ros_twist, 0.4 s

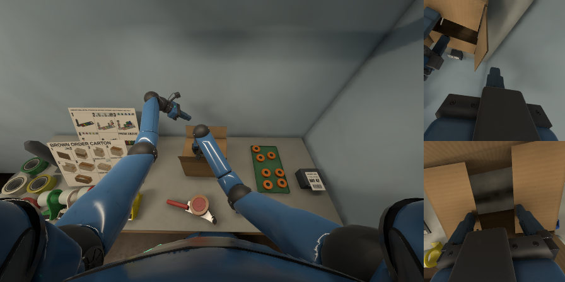R 570 47 200, 17 -1 -99, -4 -100 0, 94. L 734 141 321, 14 -71 -69, 98 19 -1, 0. Base. Head 0 52. Camera 105 0 904, 61 0 -79, 0 -100 0

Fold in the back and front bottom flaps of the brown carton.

right_twist: {linear: {x: 0.000, y: 0.000, z: 0.000}, angular: {x: 0.00, y: 0.00, z: 0.00}}
right_gripper: {position: 0.094}
left_twist: {linear: {x: 0.015, y: -0.037, z: -0.086}, angular: {x: 0.06, y: 0.01, z: 0.01}}
left_gripper: {position: 0.000}
cmd_vel: {linear: {x: 0.000, y: 0.000}, angular: {z: 0.000}}
head: {pan: 0.00, tilt: 0.00}
